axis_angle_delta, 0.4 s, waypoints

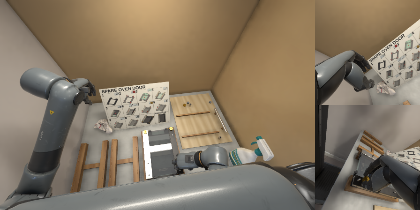R 196 -145 75, 0 0 -100, 25 97 0, 14, tips 17 31 124, 25 62 125, 6 62 124, -13 42 57. L 499 241 334, 0 0 -100, -100 1 0, 35, tips 17 -21 123, 26 -72 125, 6 -73 125, -13 -40 66. Base. Camera 122 -10 760, 57 -8 -82, -14 -99 0

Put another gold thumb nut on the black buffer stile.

right position: -1.0 0.3 -0.4; rotation: 0.65 -0.15 -0.74 0.1; gripper: 0.0; thumb: 0.1 0.9 -0.2; index: 0.0 -0.6 -0.2; middle: 0.0 -0.3 -0.1; ring: 0.0 0.0 0.0
left position: 0.0 0.0 0.0; gripper: 3.5; thumb: 0.0 0.0 0.0; index: 0.0 -0.1 -0.1; middle: 0.0 -0.1 0.0; ring: 0.0 0.0 0.0
base: 0.0 0.0 0.0
